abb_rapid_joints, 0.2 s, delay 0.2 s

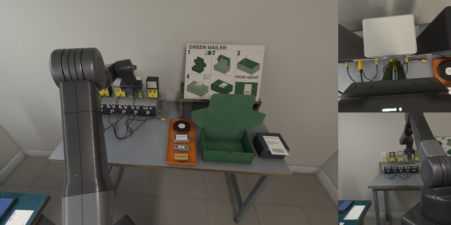R joints 38 52 55 -6 51 16, 581 -513 174, 24 -30 -92, -78 -63 0, 11. Torso joints 443. Base. Head -47 39. Camera -110 -64 696, 53 -57 -63, -73 -68 0
MoveAbsJ [38.0,52.2,54.6,-6.3,51.1,15.9], vmax, fine, tool0;
g_MoveTo 10.7;
Set_torso [442.8];
Set_base [0.0,0.0,0.0];
Set_head [-46.8,38.8];

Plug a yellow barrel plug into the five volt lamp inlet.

MoveAbsJ [38.2,53.6,51.7,-6.1,52.4,15.3], vmax, fine, tool0;
g_MoveTo 0.3;
Set_base [-0.2,0.2,0.0];
